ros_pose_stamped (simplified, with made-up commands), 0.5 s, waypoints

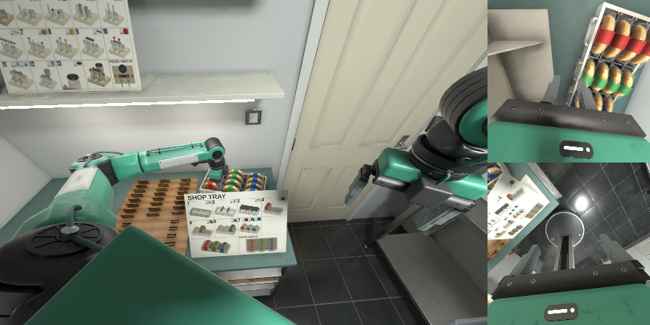R 403 -131 524, 0 0 -100, 0 -100 0, 110. L 536 361 198, 0 -2 -100, 95 32 -1, 32. Base. Head 26 43. Camera 130 38 810, 65 32 -68, 44 -90 0
right_pose: {position: {x: 0.4031, y: -0.1308, z: 0.5244}, orientation: {x: -1.000, y: 0.000, z: 0.001, w: 0.000}}
right_gripper: {position: 0.1100}
left_pose: {position: {x: 0.5362, y: 0.3612, z: 0.1979}, orientation: {x: 0.581, y: 0.814, z: -0.007, w: 0.004}}
left_gripper: {position: 0.0323}
base: {forward: 0.0000, left: 0.0000, turn_left: 0.000}
head: {pan: 0.455, tilt: 0.750}

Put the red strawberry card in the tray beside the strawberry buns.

right_pose: {position: {x: 0.4029, y: -0.1304, z: 0.5245}, orientation: {x: -1.000, y: 0.000, z: 0.001, w: 0.000}}
left_pose: {position: {x: 0.4359, y: 0.4738, z: 0.2151}, orientation: {x: 0.554, y: 0.832, z: -0.004, w: 0.002}}
left_gripper: {position: 0.0293}
base: {forward: -0.0001, left: 0.0001, turn_left: 0.000}
head: {pan: 0.453, tilt: 0.749}
